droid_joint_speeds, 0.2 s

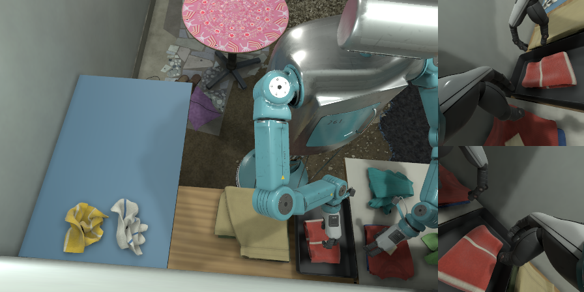R joints 69 18 -118 103 15 -87 124, 422 -83 138, 16 -4 -99, 96 -25 16, 40, tips 15 19 124, 21 74 125, 4 74 125. L joints 47 27 -66 75 73 -42 -33, 496 74 132, 4 -8 -100, -44 89 -8, 48, tips 15 -15 125, 21 -78 126, 4 -78 126. Torso joints 438. Base. Camera 421 -515 1213, -38 12 -92, 27 96 2

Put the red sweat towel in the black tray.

[-0.10, -0.08, -0.10, 0.31, -0.21, -0.47, 0.22, 0.58, 0.000, 0.000, 0.000, 0.000, 0.000, 0.000, 0.000, 0.000, 0.000, 0.00, 0.00, 0.00, 0.00, 0.00, 0.00, -0.01, 0.50, 0.000, 0.000, 0.000, 0.000, 0.000, 0.000, 0.000, 0.000, 0.000, 0.000, 0.000, 0.000, 0.00]
